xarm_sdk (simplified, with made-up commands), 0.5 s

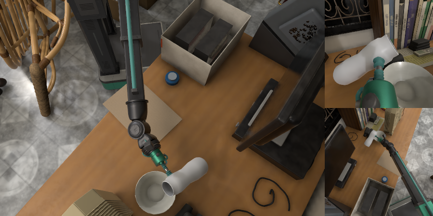R 104 -1034 152, 45 -89 0, -89 -45 12, 0. Camera 67 -1112 975, 5 37 -93, 99 -14 0
arm.set_servo_cartesian([104.2, -1034.0, 152.0, 88.9, -83.1, 27.8])
arm.set_gripper_position(0)

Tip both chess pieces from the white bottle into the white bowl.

arm.set_servo_cartesian([74.0, -1031.2, 135.2, -88.9, -80.0, 198.7])
